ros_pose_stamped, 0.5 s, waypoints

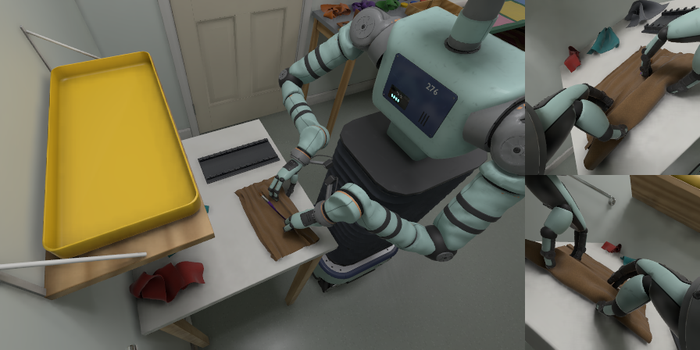R 424 -25 21, 30 36 -88, 93 9 35, 36, tips 13 16 105, 18 64 105, 4 64 105. L 424 74 18, -13 -26 -96, -99 12 10, 29, tips 13 -19 104, 18 -61 105, 4 -60 105. Base. Camera 673 336 709, -26 -53 -80, -91 40 3
right_pose: {position: {x: 0.4241, y: -0.0253, z: 0.0207}, orientation: {x: -0.630, y: -0.738, z: -0.241, w: 0.004}}
right_gripper: {position: 0.0357}
right_thumb: {thumb_x: 0.0133, thumb_y: 0.0156, thumb_z: 0.1046}
right_index: {index_x: 0.0175, index_y: 0.0637, index_z: 0.1054}
right_middle: {middle_x: 0.0039, middle_y: 0.0640, middle_z: 0.1052}
left_pose: {position: {x: 0.4239, y: 0.0735, z: 0.0178}, orientation: {x: 0.662, y: -0.735, z: 0.053, w: 0.137}}
left_gripper: {position: 0.0292}
left_thumb: {thumb_x: 0.0131, thumb_y: -0.0186, thumb_z: 0.1041}
left_index: {index_x: 0.0176, index_y: -0.0608, index_z: 0.1053}
left_middle: {middle_x: 0.0037, middle_y: -0.0600, middle_z: 0.1048}
base: {forward: 0.0000, left: 0.0000, turn_left: 0.000}

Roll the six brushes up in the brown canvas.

right_pose: {position: {x: 0.4252, y: -0.0258, z: 0.0178}, orientation: {x: -0.633, y: -0.739, z: -0.228, w: 0.011}}
right_gripper: {position: 0.0354}
right_thumb: {thumb_x: 0.0121, thumb_y: 0.0150, thumb_z: 0.1046}
right_index: {index_x: 0.0175, index_y: 0.0631, index_z: 0.1054}
right_middle: {middle_x: 0.0039, middle_y: 0.0635, middle_z: 0.1052}
left_pose: {position: {x: 0.4242, y: 0.0736, z: 0.0172}, orientation: {x: 0.662, y: -0.735, z: 0.052, w: 0.137}}
left_gripper: {position: 0.0289}
left_thumb: {thumb_x: 0.0130, thumb_y: -0.0187, thumb_z: 0.1041}
left_index: {index_x: 0.0175, index_y: -0.0606, index_z: 0.1053}
left_middle: {middle_x: 0.0040, middle_y: -0.0605, middle_z: 0.1049}
